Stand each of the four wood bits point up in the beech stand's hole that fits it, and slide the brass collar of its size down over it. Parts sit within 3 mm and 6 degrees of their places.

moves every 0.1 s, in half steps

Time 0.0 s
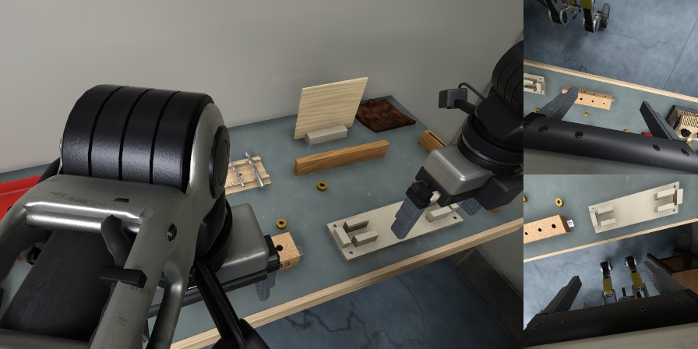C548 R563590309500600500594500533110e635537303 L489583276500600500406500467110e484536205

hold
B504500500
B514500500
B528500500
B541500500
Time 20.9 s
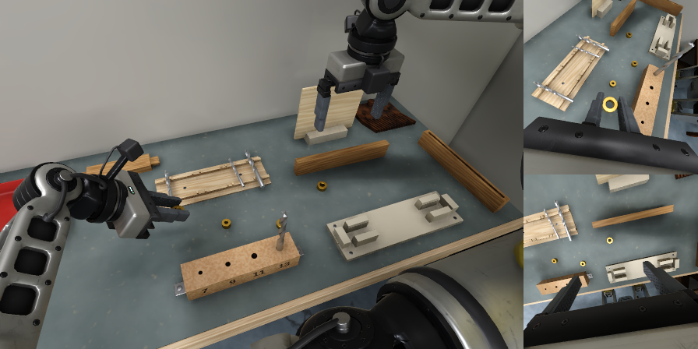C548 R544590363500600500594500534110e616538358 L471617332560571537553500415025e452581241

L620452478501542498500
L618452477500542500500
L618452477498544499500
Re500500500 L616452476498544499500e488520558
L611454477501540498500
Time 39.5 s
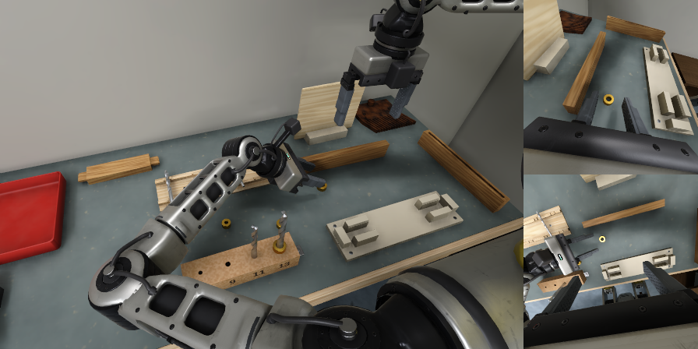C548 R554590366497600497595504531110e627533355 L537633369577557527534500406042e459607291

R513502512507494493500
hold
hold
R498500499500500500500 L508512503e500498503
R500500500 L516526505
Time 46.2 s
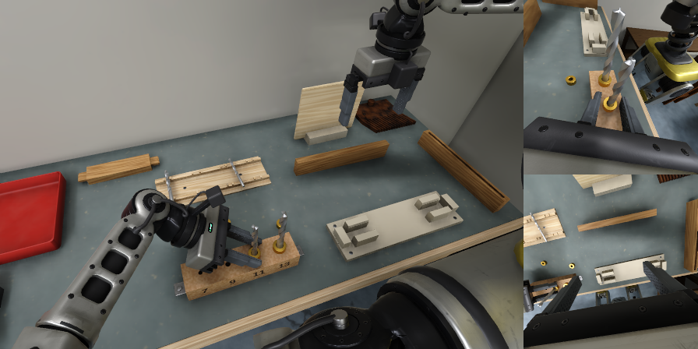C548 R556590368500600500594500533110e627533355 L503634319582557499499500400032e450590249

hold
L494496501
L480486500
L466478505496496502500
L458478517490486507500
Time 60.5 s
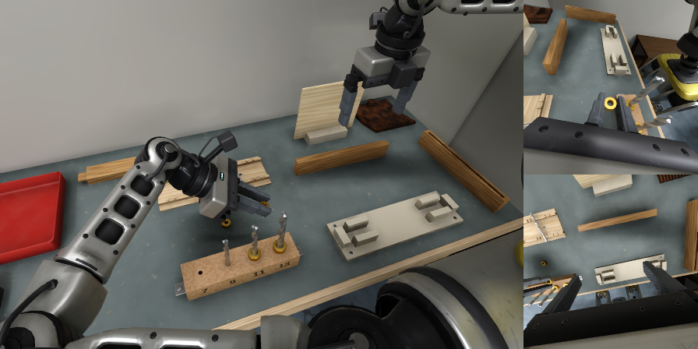C548 R556590368500600500594500533110e627533355 L506619336581559504506498400021e449587263

L448414445500506500500
L452420440501506498500
L455446436501506498500
L462476433502508497500
L471508444
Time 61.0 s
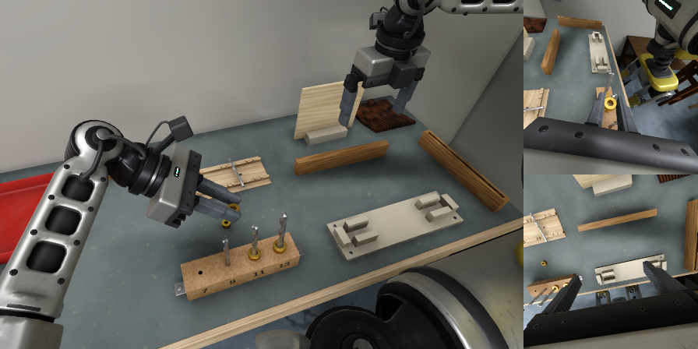C548 R556590368500600500594500533110e627533355 L493602320581558501501500400021e450582248

L483532463501504498500
L491540481
L496534492500502500500
L498520496
hold
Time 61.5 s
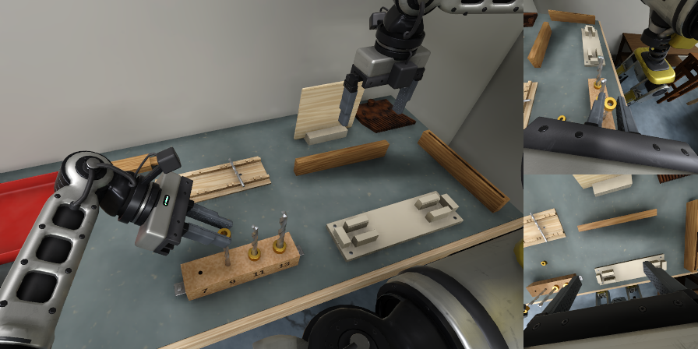C548 R556590368500600500594500533110e627533355 L491610314582557499499500400021e451582243

hold
L500500503
hold
hold
hold
L500508500
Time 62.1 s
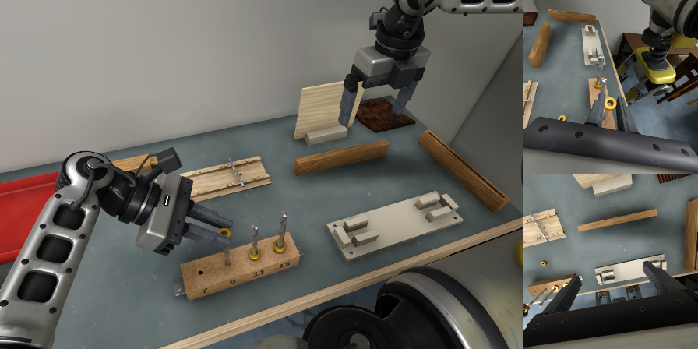C548 R556590368500600500594500533110e627533355 L491610315582558499499500400021e451582243

L500516500
L500520500
L500522500
L500534500
L500546500
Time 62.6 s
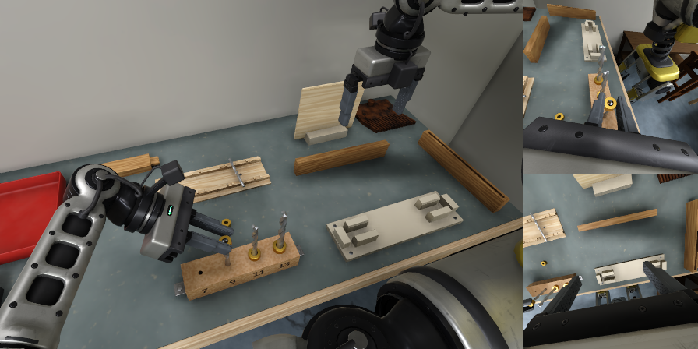C548 R556590368500600500594500533110e627533355 L491617315582558499499500400021e451583243

L500556500
L500562500
L498560499
L498552499
L500538500
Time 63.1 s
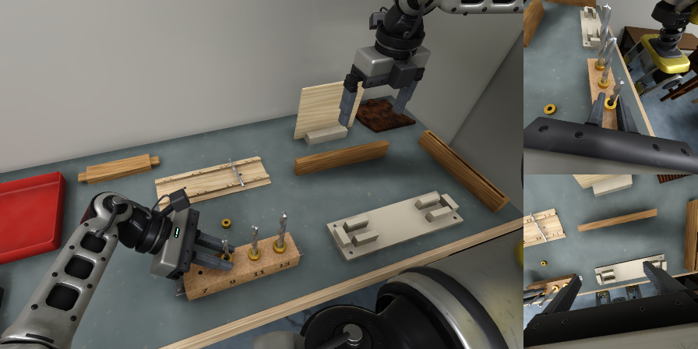C548 R556590368500600500594500533110e627533355 L491632314582557499499500400021e451584244

L500524500
L500510500
hold
hold
L500500500
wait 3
L500500500500500500510
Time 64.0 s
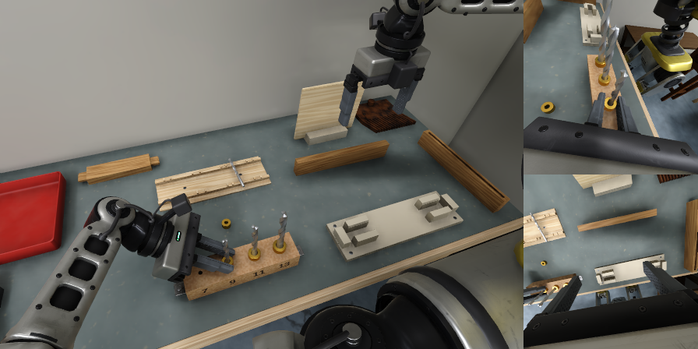C548 R556590368500600500594500533110e627533355 L491634314582558499499500400021e451585245

hold
hold
hold
L494496501
L480484500
L465472504499498502500
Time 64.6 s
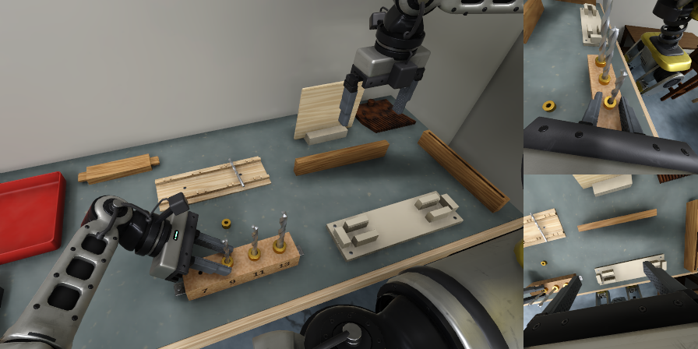C548 R556590368500600500594500533110e627533355 L489632314582557499499500400031e451585245

L454464516495490504500
L458466531487480508500
L480482552477466515500
L500498569470456520497
L509506573468452521500
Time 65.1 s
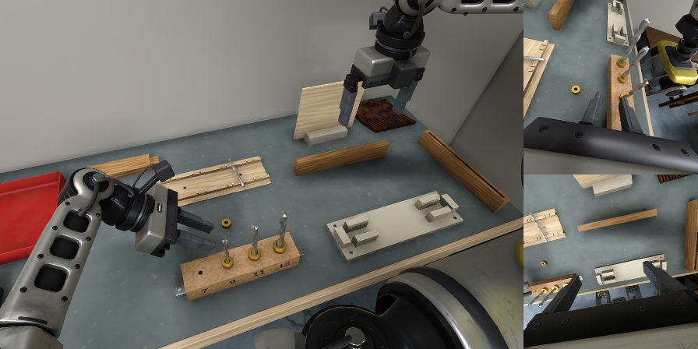C548 R556590368500600500594500533110e627533355 L482627325575566508523486404028e450585249

L506504574468450521500
L504504572468448521500
L506504571469448522500
L506504571469450522500
L506504571468450521497
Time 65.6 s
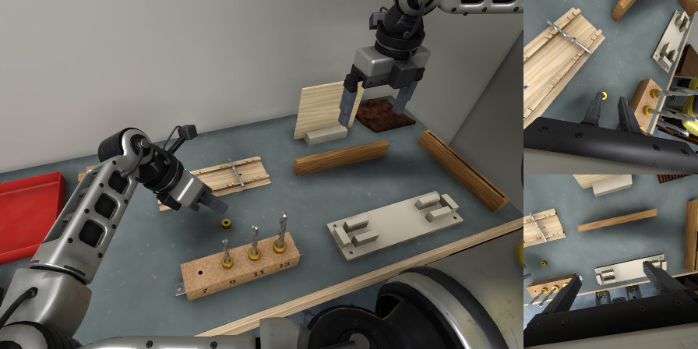C548 R556590368500600500594500533110e627533355 L483628344554583515566470431028e449587264

L504504570468450521497e506488584
L503504567466450523500
L503502567468450524500
L506504566469450522500
L506502566468450521500
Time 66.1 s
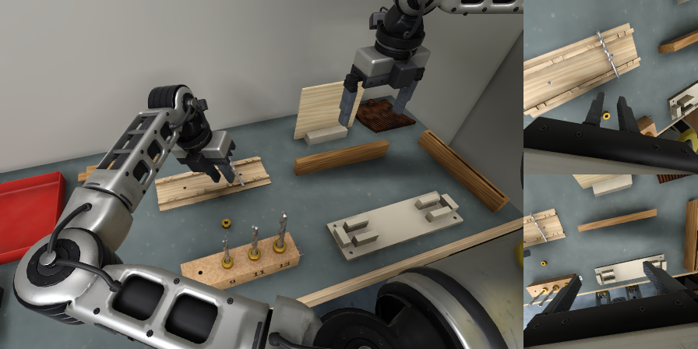C548 R556590368500600500594500533110e627533355 L485629362531595508593472478025e453583288

L506502564468450521500
L506500564468450524500
L505500561469452522500
L506500556471456519500
L506500546475462517500
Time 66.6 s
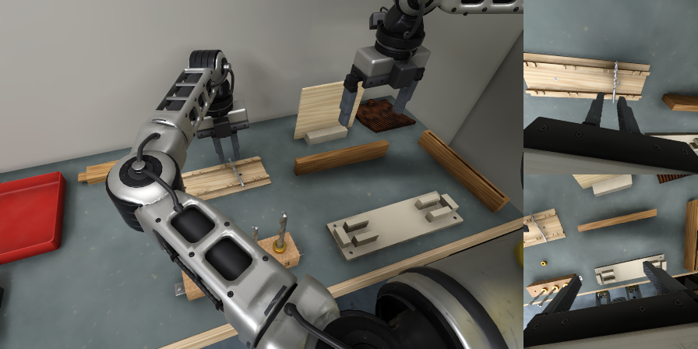C548 R556590368500600500594500533110e627533355 L486629378513598488596491526025e469579314

L505500534483474513500
L502500521491484509500
hold
hold
L500500500500500500500
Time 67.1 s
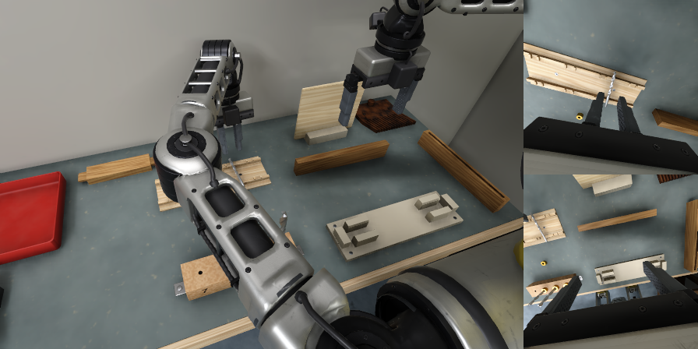C548 R556590368500600500594500533110e627533355 L487629383508598481592500540025e479578322

hold
hold
hold
L501516496
L503534492
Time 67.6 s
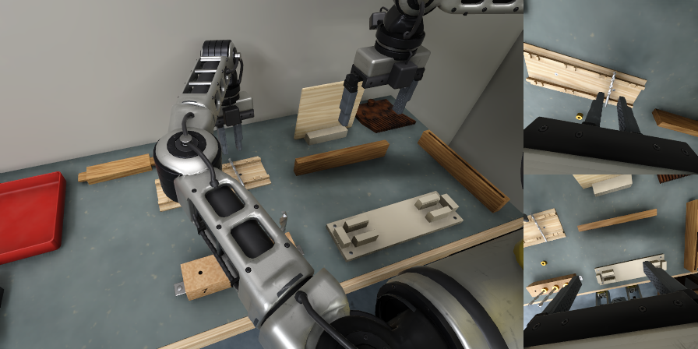C548 R556590368500600500594500533110e627533355 L487630383508598481592500540025e478578322

L505548489
L505548489
L505544489
L503536492
L504526495
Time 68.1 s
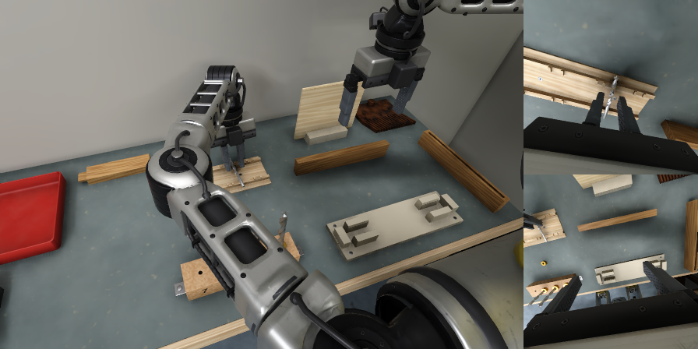C548 R556590368500600500594500533110e627533355 L488641381508598481592500540025e475584320

L501516498
hold
L500502500
hold
L500500500500500500475
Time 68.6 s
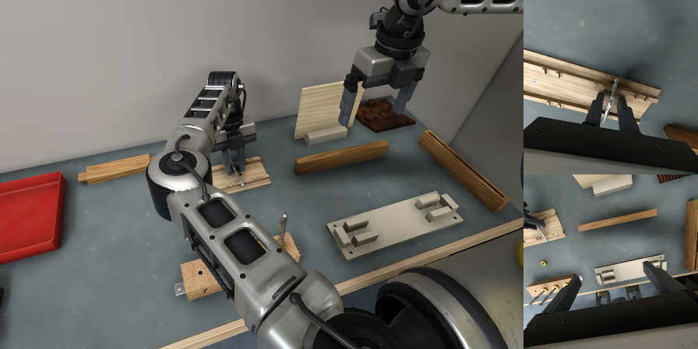C548 R556590368500600500594500533110e627533355 L488643380508598481592500540025e475585319

hold
hold
hold
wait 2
L500480500
L500458497501502498500
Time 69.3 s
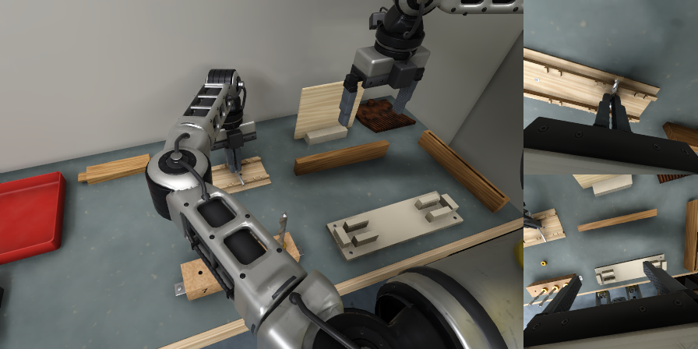C548 R556590368500600500594500533110e627533355 L488641380508598481592500540006e475584319

L498442486510506497500
L493444473519514494500
L488460455533522489500
L486476441542530483500
L488486432547534482500
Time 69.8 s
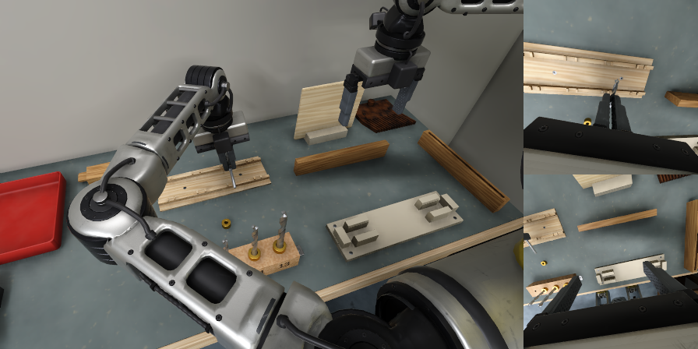C548 R556590368500600500594500533110e627533355 L486630370516599505597484520006e460580301

L489486430549536484500
L490484429549536484500
L490482429548536481500
L490482429548534481500
L490482429548534481500
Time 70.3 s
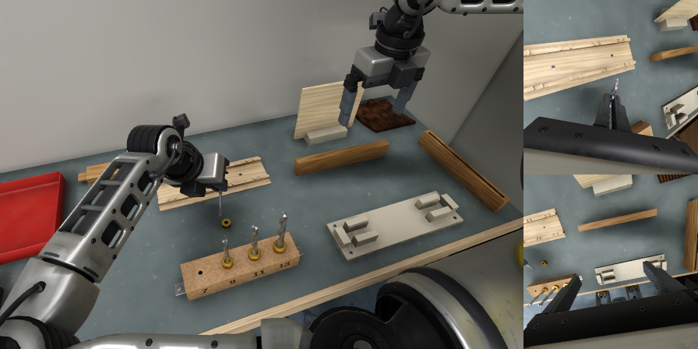C548 R556590368500600500594500533110e627533355 L483625351537584540592469478006e449584262

L491482427549536484500
L490480426549536484500
L490480426549536484500
L488478425549536484500
L489478423549536484500e529492432
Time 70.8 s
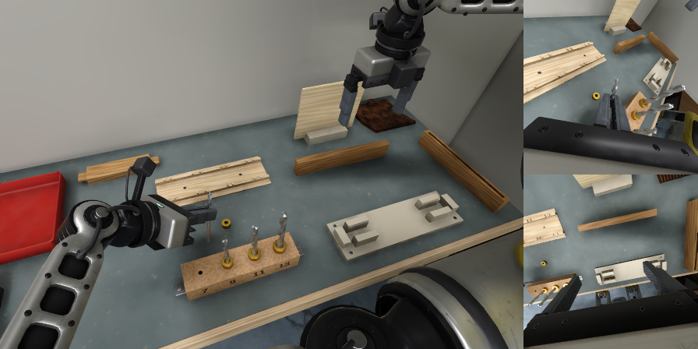C548 R556590368500600500594500533110e627533355 L480620331563555555574476438006e455580232

L490476421550536482500e526502447
L491476424549534484500e521506461
L492480430545532486500
L493488441537528487500
L494500456527522490500
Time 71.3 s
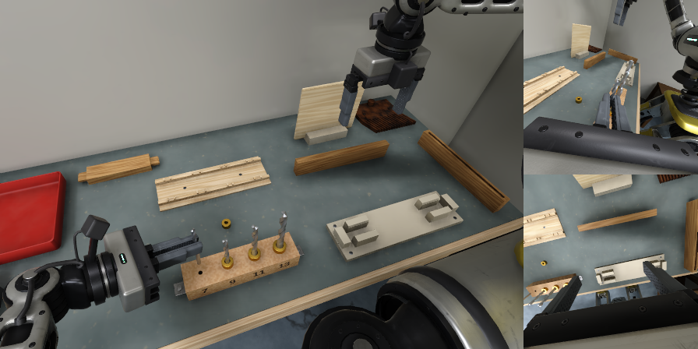C548 R556590368500600500594500533110e627533355 L478615313583524550553497415006e461581222

L498518476515512496500
L500528493
L503522500500502500500
hold
hold
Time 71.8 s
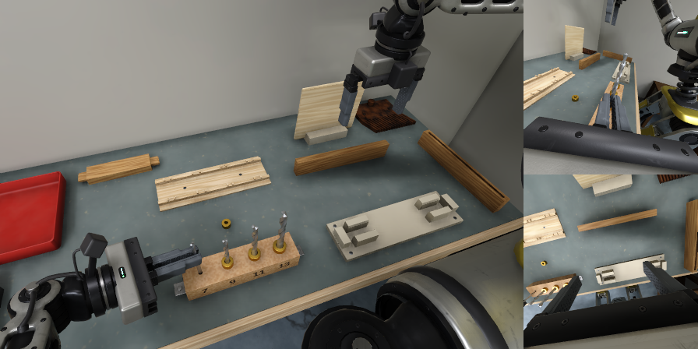C548 R556590368500600500594500533110e627533355 L478620311585520548549500413006e460581224

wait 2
L499502502
L499506502
L500510500
L501512498
L500512500
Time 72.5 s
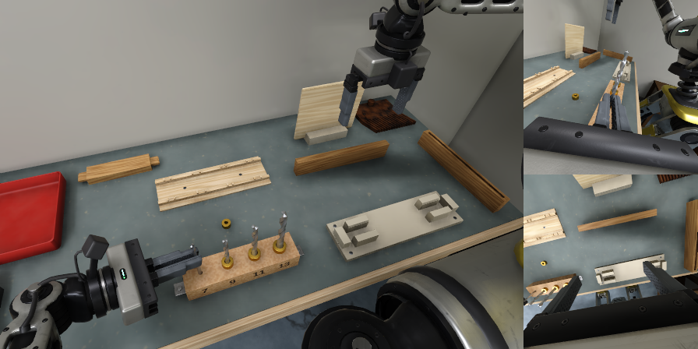C548 R556590368500600500594500533110e627533355 L478621311585520548549500413006e459581224

L500512500
L500512500
L498512499
L498512499
L498512499
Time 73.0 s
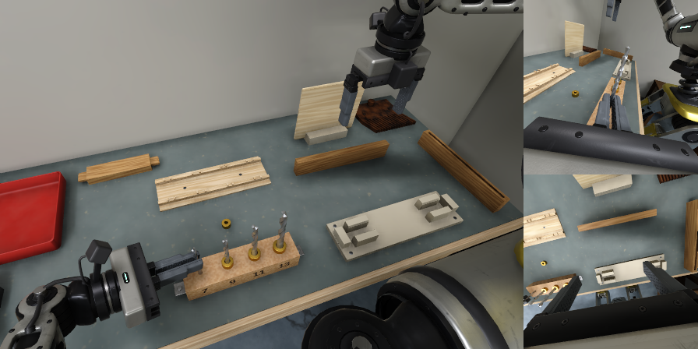C548 R556590368500600500594500533110e627533355 L478625311585520548549500413006e458582226

L500512500
L500512500
L498512499
L498512499
L498512499
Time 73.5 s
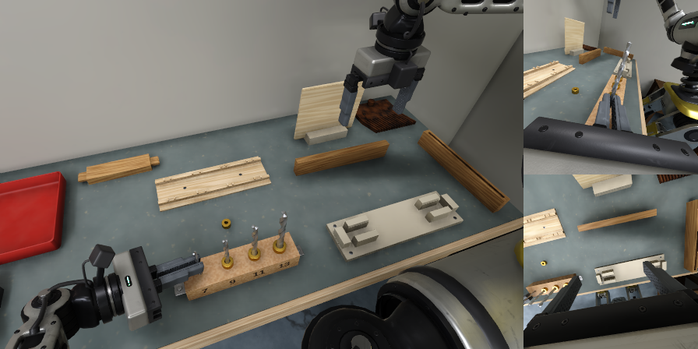C548 R556590368500600500594500533110e627533355 L478628311585520548549500413006e458582227

L498510499
hold
hold
L498502499499500502515
hold
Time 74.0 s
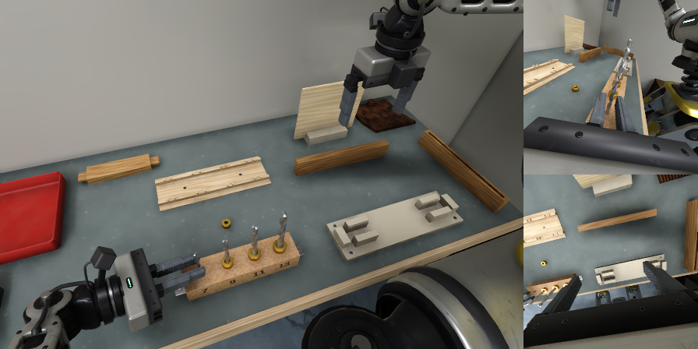C548 R556590368500600500594500533110e627533355 L478629311585521548549500413021e457582227

hold
L500500500500500500500
L498500499
L484496491
L467488484
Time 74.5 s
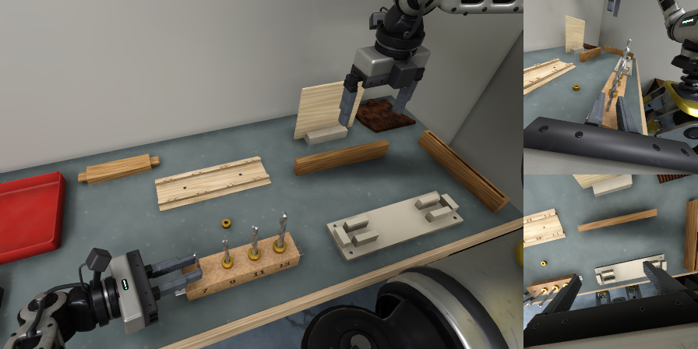C548 R556590368500600500594500533110e627533355 L476628309585521548549500413021e458582227

L451478486496504505500
L447474498493510513508
L476486537490514520500
L512506575488514526515
L537522599487514528500
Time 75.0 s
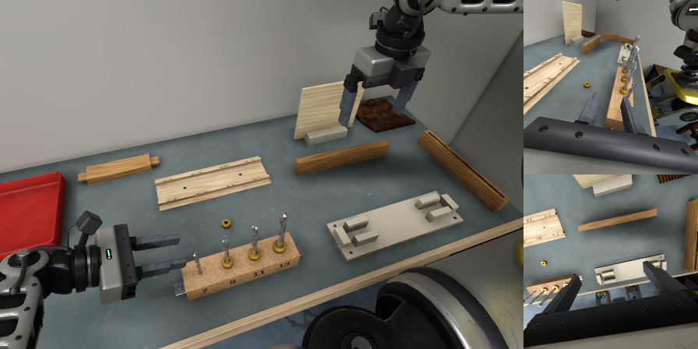C548 R556590368500600500594500533110e627533355 L470626318585538537540500409037e454583234

L546530600488510526500
L545530592491508526500
L537526579492506521500
L528518560494504515500
L519514538496504512500
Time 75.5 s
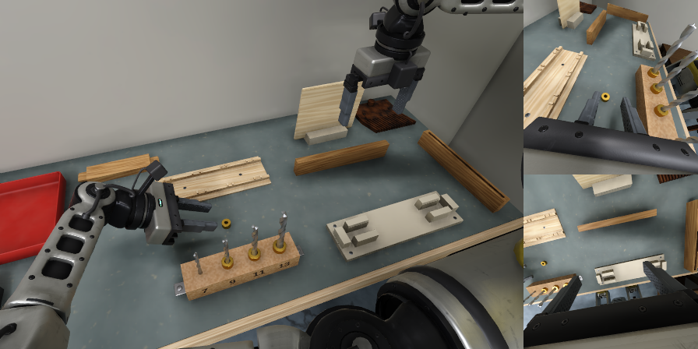C548 R556590368500600500594500533110e627533355 L480633339578556528534500406037e449585253

L509506519
hold
hold
L500500500
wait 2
L509512501e498494503
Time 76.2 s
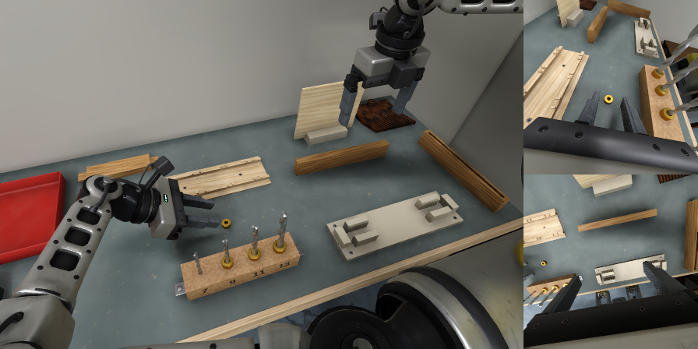C548 R556590368500600500594500533110e627533355 L481633341577557527533500406037e449585256

L516526505
L521532508
L523536506
L521532505
L516526505
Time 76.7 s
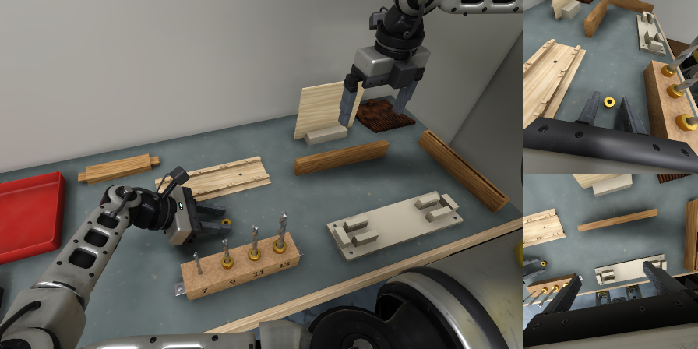C548 R556590368500600500594500533110e627533355 L486642342577557527533500406037e449586259

L511518505
L508512503500500500463
hold
hold
hold
L499496502
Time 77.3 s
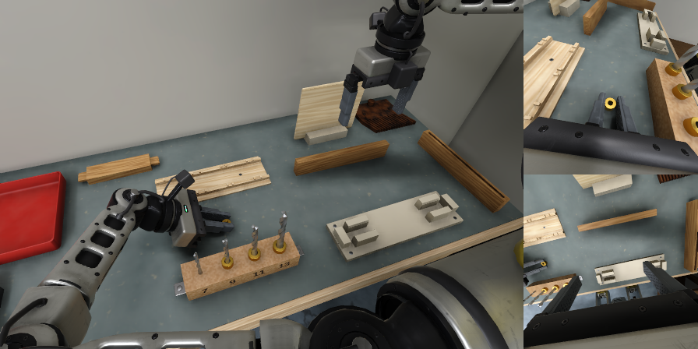C548 R556590368500600500594500533110e627533355 L488644343577557527533500406019e449587260

L499480502
L500460497
L492440480500502500500
L485426459500506497500
L477420436500510497500
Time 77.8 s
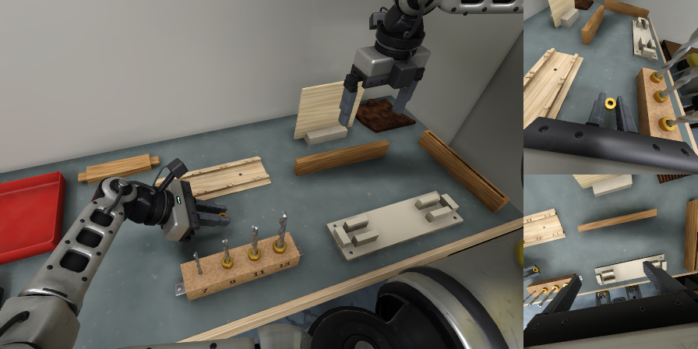C548 R556590368500600500594500533110e627533355 L486634340578557527532500405019e449585254

L474422420500514497500
L475426408501516498500
L476432406500516500500
L481446417499514502500
L487462433499512502500
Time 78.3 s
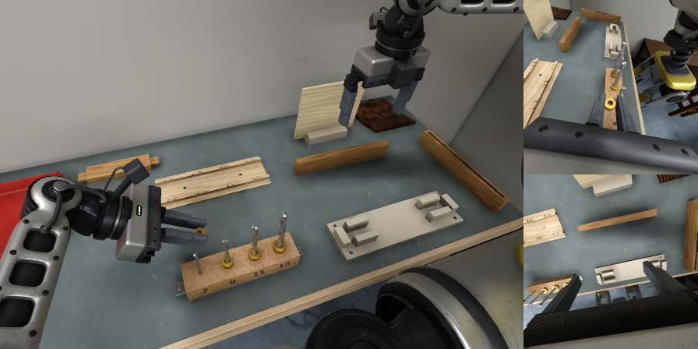C548 R556590367500600500594500533110e627533355 L480614316580557517520500402019e453582237

L493490458
L498510479500504500500
L499514492
hold
hold
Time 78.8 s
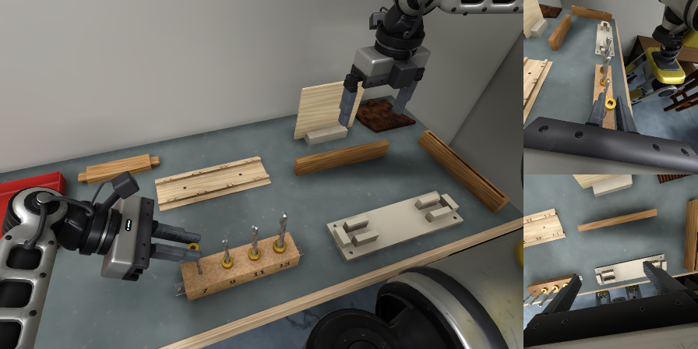C548 R556590368500600500594500533110e627533355 L479614310581557514517500401019e455582233

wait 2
L502504501
L502510501
L502514501
L500516500
L500516500
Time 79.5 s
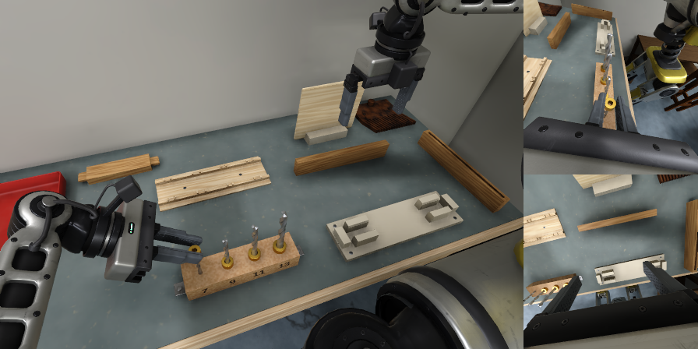C548 R556590368500600500594500533110e627533355 L479616310581557514516500401019e455582234

L500518500
L500528500
L500540500
L500548500
L499552502
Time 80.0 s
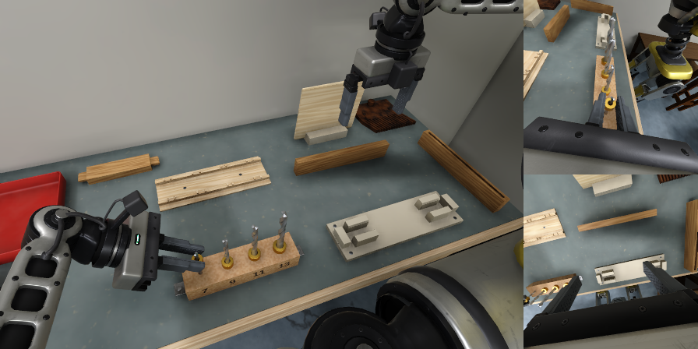C548 R556590368500600500594500533110e627533355 L479625310581557514516500401019e454583234

L499548502
L500540500
L500528500
L500516500
L500508500
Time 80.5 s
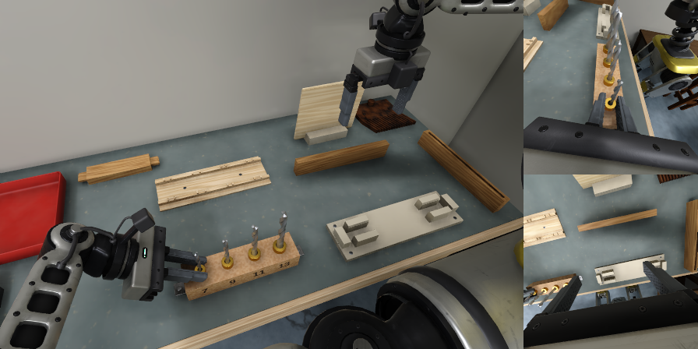C548 R556590368500600500594500533110e627533355 L479634311581557514516500401019e453583236

hold
hold
L500500500
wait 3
L500500500500500500510
L500500500500500500509
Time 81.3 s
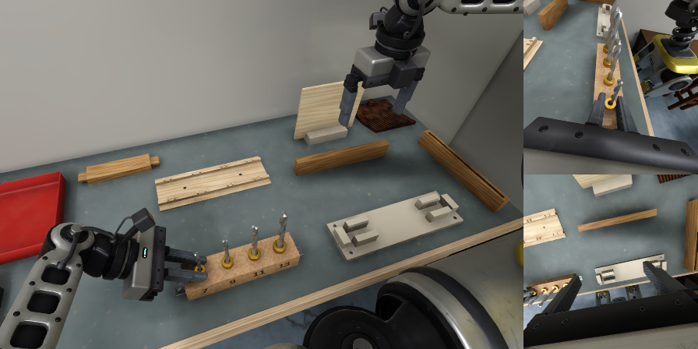C548 R556590368500600500594500533110e627533355 L479634311581557514516500401029e453583236

hold
hold
L496496499
L482490497
L472476497
L468456499
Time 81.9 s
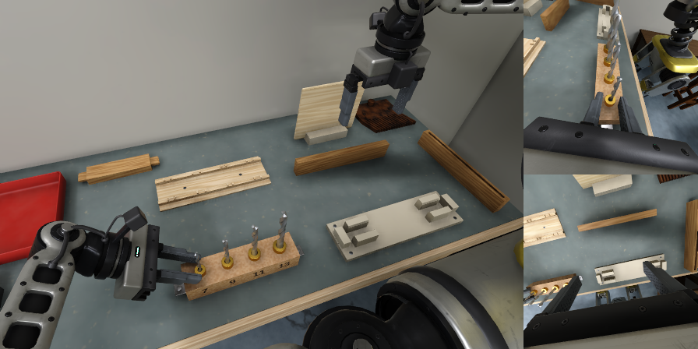C548 R556590368500600500594500533110e627533355 L476631310581557514517500401028e454583236

L469436505
L477416508498500499500
L483402510
L488394503
L490398497500500500540
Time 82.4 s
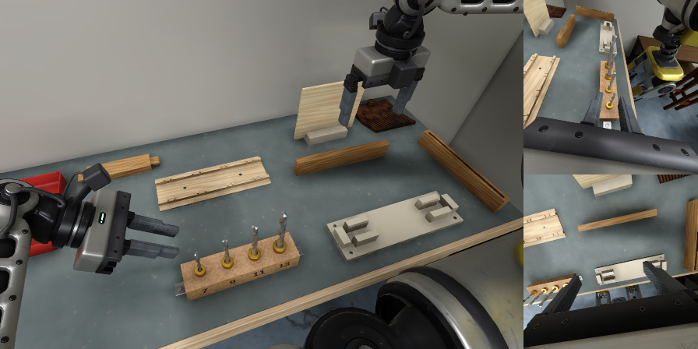C548 R556590368500600500594500533110e627533355 L470609312581557514517500401028e453582238

L491406489500500500540
L492422487500500500540
L497444488500500500540
L499466492500502500540
L500484497
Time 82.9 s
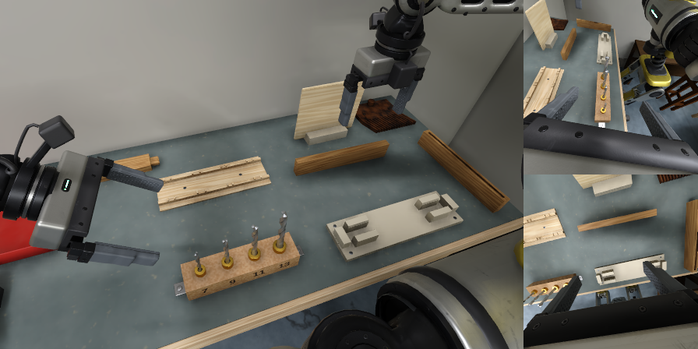C548 R556590368500600500594500533110e627533355 L468591309581558514517500401109e453581239

L500496500
hold
hold
hold
hold
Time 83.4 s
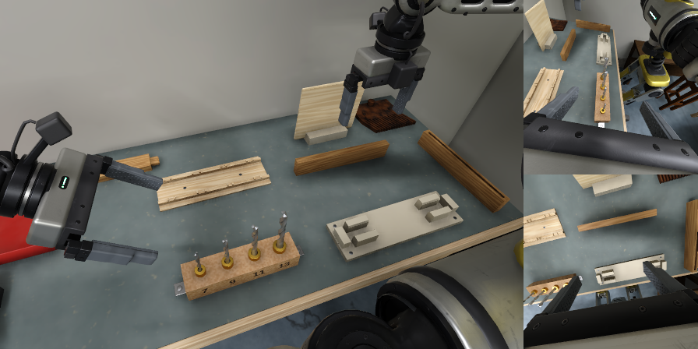C548 R556590368500600500594500533110e627533355 L468590309581558513516500401109e452581239

hold
hold
hold
hold
hold
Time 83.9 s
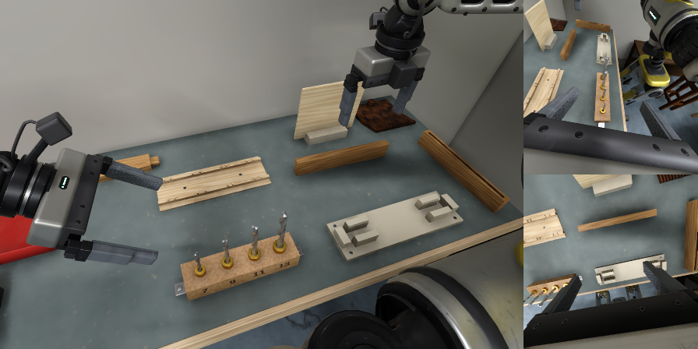C548 R556590368500600500594500533110e627533355 L468590309581558513516500401109e452581239

done
